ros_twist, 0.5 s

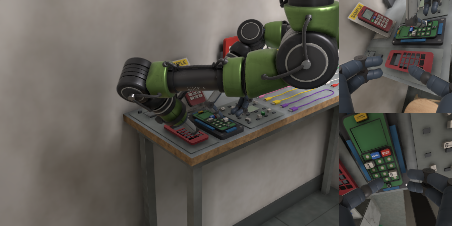R 378 59 31, -5 5 -100, -19 -98 -4, 37, tips 0 -28 130, 12 26 131, -12 26 131. L 396 221 84, 55 -66 -52, -80 -24 -54, 40, tips 0 29 130, 12 -28 131, -12 -28 131. Base. Camera -349 811 534, 72 -54 -42, -61 -79 -3

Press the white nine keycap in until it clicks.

right_twist: {linear: {x: 0.001, y: -0.036, z: 0.011}, angular: {x: -0.08, y: -0.08, z: 0.00}}
right_gripper: {position: 0.040}
right_thumb: {thumb_x: 0.000, thumb_y: 0.000, thumb_z: 0.000}
right_index: {index_x: 0.000, index_y: 0.000, index_z: 0.000}
right_middle: {middle_x: 0.000, middle_y: 0.000, middle_z: 0.000}
left_twist: {linear: {x: -0.001, y: 0.000, z: 0.000}, angular: {x: 0.00, y: 0.00, z: 0.00}}
left_gripper: {position: 0.040}
left_thumb: {thumb_x: 0.000, thumb_y: 0.000, thumb_z: 0.000}
left_index: {index_x: 0.000, index_y: 0.000, index_z: 0.000}
left_middle: {middle_x: 0.000, middle_y: 0.000, middle_z: 0.000}
cmd_vel: {linear: {x: 0.000, y: 0.000}, angular: {z: 0.000}}
